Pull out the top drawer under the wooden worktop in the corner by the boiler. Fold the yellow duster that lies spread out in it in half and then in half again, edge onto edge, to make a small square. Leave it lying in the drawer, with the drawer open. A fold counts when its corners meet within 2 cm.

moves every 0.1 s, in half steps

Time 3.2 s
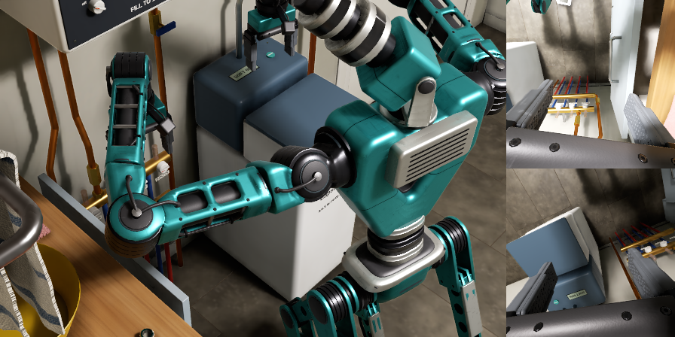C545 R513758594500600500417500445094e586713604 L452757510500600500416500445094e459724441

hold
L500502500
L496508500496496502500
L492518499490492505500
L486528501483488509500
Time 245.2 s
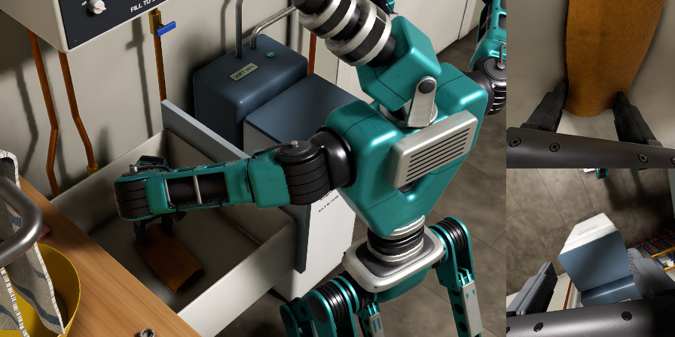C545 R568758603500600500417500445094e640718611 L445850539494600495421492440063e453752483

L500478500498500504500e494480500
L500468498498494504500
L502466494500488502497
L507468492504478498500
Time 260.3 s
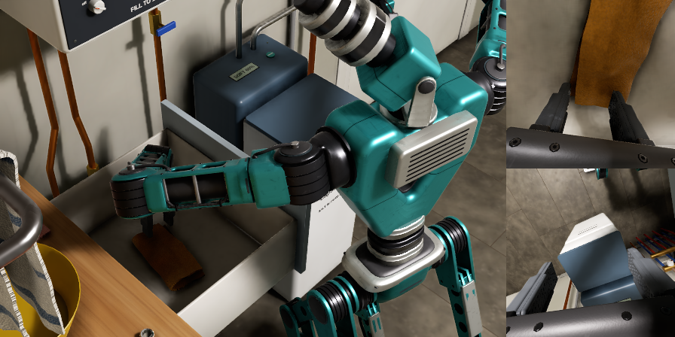C545 R568758603500600500417500445094e640718611 L448844540493600494427491432051e452749482

L496504506500514502500
L498502502500506500500
hold
hold
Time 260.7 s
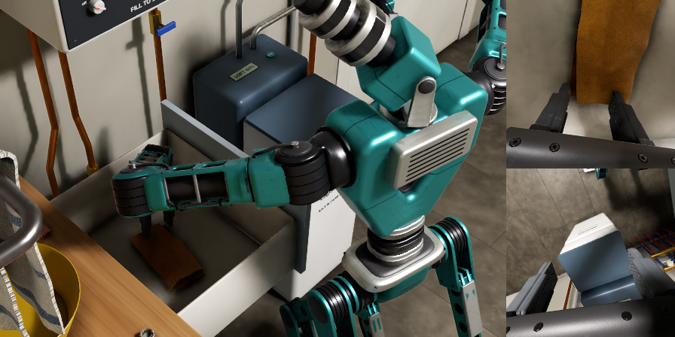C545 R568758603500600500417500445094e640718611 L447844541492600494421490440051e452750483

L500506500
L500516500
L500522500e501502510
L500524500502500498500e501504508
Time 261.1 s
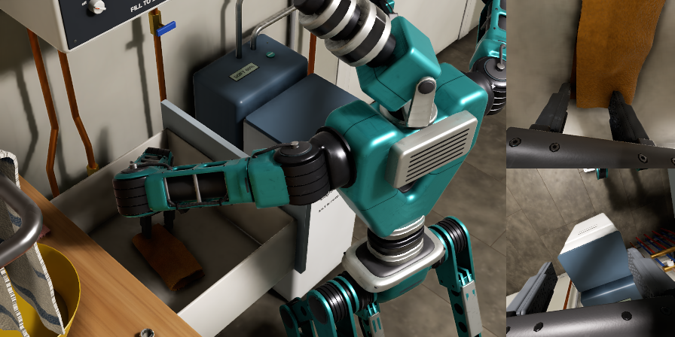C545 R568758603500600500417500445094e640718611 L447847541492600494421490440051e453751484

L498520500
L500516498
L502510500500500500497
hold
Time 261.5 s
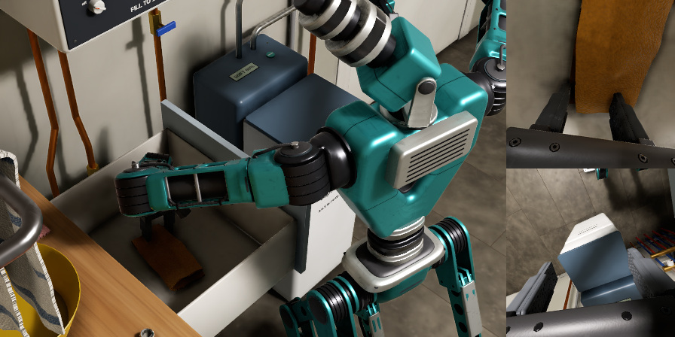C545 R568758603500600500417500445094e640718611 L447850541493600495421491439050e453752485

hold
L500506498
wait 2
L500506500500500500497
L502506500498500500505
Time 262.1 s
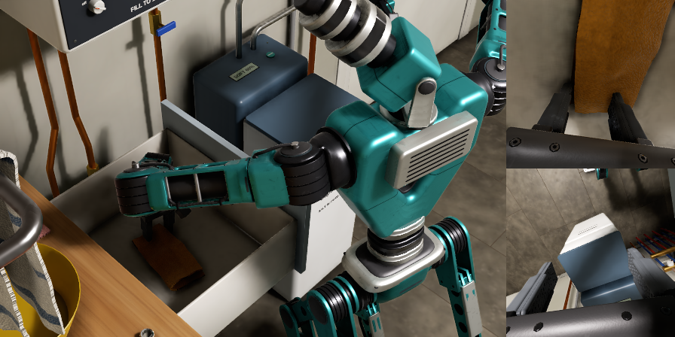C545 R568758603500600500417500445094e640718611 L447850541493600495421491439046e453752485

L504506500498500502500
L504506500500500502497
L504506500
L504506500498500500497
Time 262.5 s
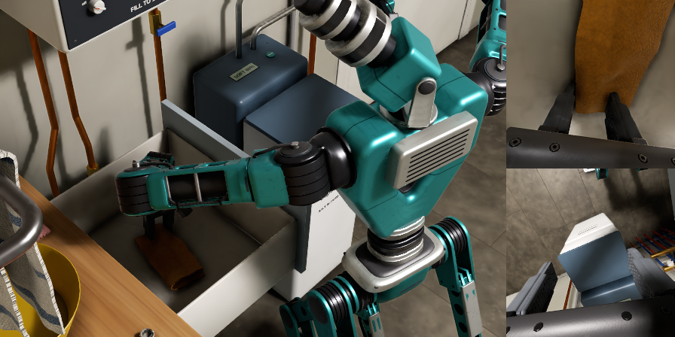C545 R568758603500600500417500445094e640718611 L448850542492600494421490439041e453752486

L504506502
L504506500498500502500
hold
hold
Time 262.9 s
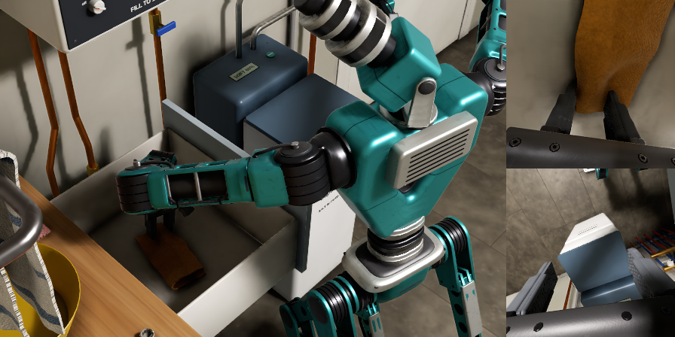C545 R568758603500600500417500445094e640718611 L448850542491599493421489440038e454752487

L502494498
L502482498500500498505
L500472496502496496500
L500466494504488496511
